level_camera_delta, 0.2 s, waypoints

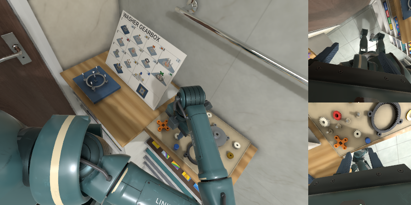R 125 558 267, -1 100 0, 56 1 -83, 46. L -593 226 285, 0 100 0, 100 0 2, 110. Base. Camera 679, 6 82 57, 100 -8 0

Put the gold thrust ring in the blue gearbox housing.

R543513466500512499500 L500500500 B500500500
